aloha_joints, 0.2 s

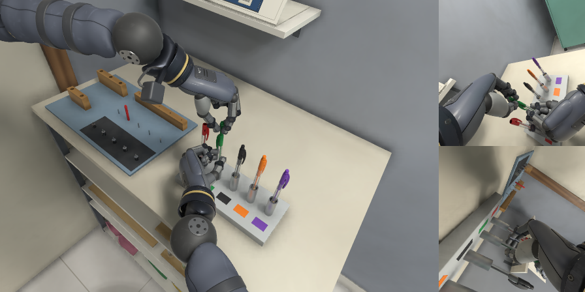R joints 25 24 -68 100 -45 -30 -4, 540 32 101, 98 -3 -18, 3 100 0, 7, tips 15 36 125, 23 57 125, 6 58 126, -10 41 61, -22 40 55. L joints 69 40 -80 110 49 -50 31, 544 35 195, 16 -10 -98, -69 70 -18, 0, tips 15 -39 124, 24 -53 125, 6 -53 125, -10 -40 65, -22 -39 58. Torso joints 817. Base. Camera 214 -182 553, 58 38 -72, 61 -79 8
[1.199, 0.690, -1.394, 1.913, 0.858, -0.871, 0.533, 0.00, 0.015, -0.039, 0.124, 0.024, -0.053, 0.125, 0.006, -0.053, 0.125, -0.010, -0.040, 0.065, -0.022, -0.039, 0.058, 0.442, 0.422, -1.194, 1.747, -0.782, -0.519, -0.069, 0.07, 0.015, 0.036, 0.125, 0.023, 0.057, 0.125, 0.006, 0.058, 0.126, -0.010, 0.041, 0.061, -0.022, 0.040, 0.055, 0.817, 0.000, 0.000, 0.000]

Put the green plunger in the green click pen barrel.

[1.206, 0.683, -1.397, 1.896, 0.891, -0.876, 0.519, 0.00, 0.016, -0.040, 0.124, 0.023, -0.052, 0.125, 0.006, -0.053, 0.126, -0.010, -0.040, 0.066, -0.022, -0.039, 0.059, 0.442, 0.422, -1.193, 1.747, -0.782, -0.519, -0.068, 0.00, 0.015, 0.041, 0.123, 0.023, 0.056, 0.125, 0.006, 0.056, 0.124, -0.010, 0.041, 0.061, -0.021, 0.040, 0.055, 0.817, 0.000, 0.000, 0.000]
